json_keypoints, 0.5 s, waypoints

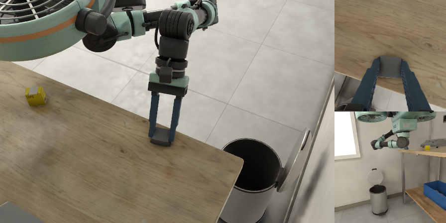R 361 -186 902, 13 -54 -83, -97 -24 0, 36. Camera 611 -604 1558, -32 56 -77, 88 47 -1
{"arm": {"points": [345.5, -121.4, 1001.5, 388.4, -179.4, 901.6, 334.3, -192.6, 901.6]}}

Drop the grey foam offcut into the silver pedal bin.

{"arm": {"points": [350.1, -111.0, 1049.2, 392.5, -169.0, 949.2, 339.3, -182.0, 949.2]}}
